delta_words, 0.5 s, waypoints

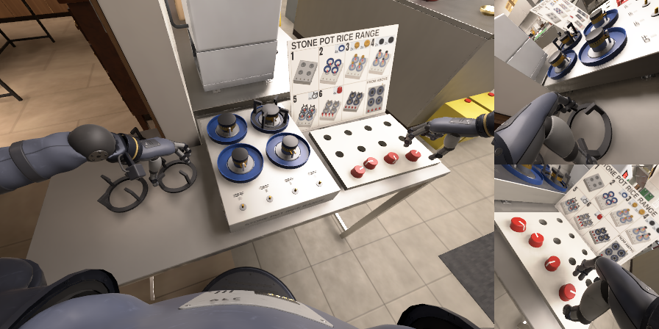R 545 465 389, 0 100 -1, -62 0 79, 57, tips 15 11 124, 24 83 125, 7 82 126, -10 40 66, -21 39 59. L -222 478 322, 0 100 0, -65 0 -76, 96, tips 17 15 121, 21 -96 127, 3 -115 123, -12 -100 121, -27 -99 105. Base. Camera 526, 0 82 58, 100 0 0

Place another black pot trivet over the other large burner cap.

R right 0 open 1t500499500i500500500m500501500l499500500 L right 11 up 64 away 4 tipaway 1 ccw 1 tipleft 1 close 7t497492501i500501500m501516503r500501500l500499500 B500500500
